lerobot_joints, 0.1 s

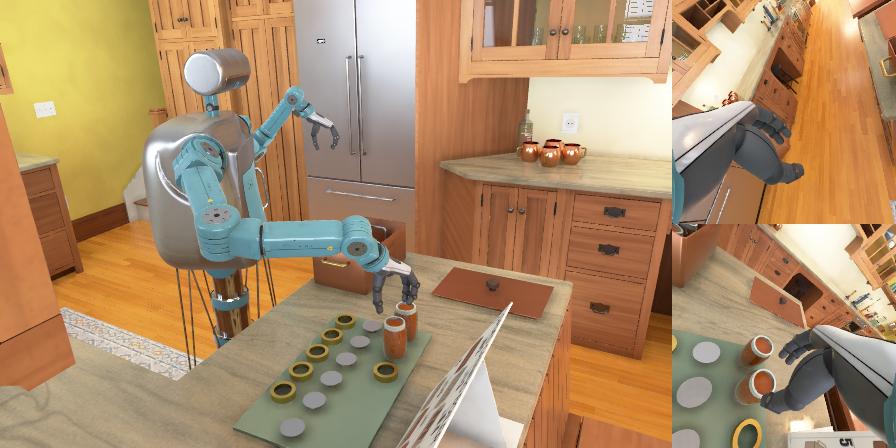R joints 46 68 -44 77 95 -56 -35, 501 -459 151, 0 1 -100, 86 52 0, 61, tips 15 9 125, 24 85 126, 6 85 126. L joints -8 61 50 128 69 -102 20, 326 474 322, 0 0 -100, -99 -15 0, 44, tips 15 -18 124, 24 -76 125, 6 -76 126. Torso joints 456. Base. Camera 408 -1462 735, -3 93 -36, 100 1 -5
{"right_j1.pos": 45.8, "right_j2.pos": 67.6, "right_j3.pos": -44.1, "right_j4.pos": 76.6, "right_j5.pos": 94.6, "right_j6.pos": -56.3, "right_j7.pos": -35.0, "right_grip.pos": 63, "right_thumb_x.pos": 15.1, "right_thumb_y.pos": 8.8, "right_thumb_z.pos": 124.5, "right_index_x.pos": 23.6, "right_index_y.pos": 84.9, "right_index_z.pos": 125.5, "right_middle_x.pos": 6.5, "right_middle_y.pos": 84.7, "right_middle_z.pos": 125.7, "left_j1.pos": -8.2, "left_j2.pos": 60.8, "left_j3.pos": 50.0, "left_j4.pos": 127.9, "left_j5.pos": 69.0, "left_j6.pos": -102.3, "left_j7.pos": 20.0, "left_grip.pos": 45, "left_thumb_x.pos": 15.2, "left_thumb_y.pos": -17.6, "left_thumb_z.pos": 124.2, "left_index_x.pos": 24.3, "left_index_y.pos": -76.3, "left_index_z.pos": 125.5, "left_middle_x.pos": 6.0, "left_middle_y.pos": -76.1, "left_middle_z.pos": 125.5, "t1.pos": 456.2, "forward.pos": 0.0, "left.pos": 0.0, "turn_left.pos": 0.0}

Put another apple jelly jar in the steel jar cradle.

{"right_j1.pos": 44.8, "right_j2.pos": 67.2, "right_j3.pos": -44.3, "right_j4.pos": 76.4, "right_j5.pos": 94.1, "right_j6.pos": -54.7, "right_j7.pos": -35.5, "right_grip.pos": 64, "right_thumb_x.pos": 15.2, "right_thumb_y.pos": 8.6, "right_thumb_z.pos": 124.5, "right_index_x.pos": 23.6, "right_index_y.pos": 85.1, "right_index_z.pos": 125.5, "right_middle_x.pos": 6.4, "right_middle_y.pos": 84.9, "right_middle_z.pos": 125.7, "left_j1.pos": -8.2, "left_j2.pos": 60.9, "left_j3.pos": 50.0, "left_j4.pos": 127.9, "left_j5.pos": 69.0, "left_j6.pos": -102.3, "left_j7.pos": 20.1, "left_grip.pos": 46, "left_thumb_x.pos": 15.3, "left_thumb_y.pos": -17.3, "left_thumb_z.pos": 124.2, "left_index_x.pos": 24.2, "left_index_y.pos": -76.4, "left_index_z.pos": 125.4, "left_middle_x.pos": 5.9, "left_middle_y.pos": -76.1, "left_middle_z.pos": 125.5, "t1.pos": 456.2, "forward.pos": -0.1, "left.pos": 0.1, "turn_left.pos": 0.0}
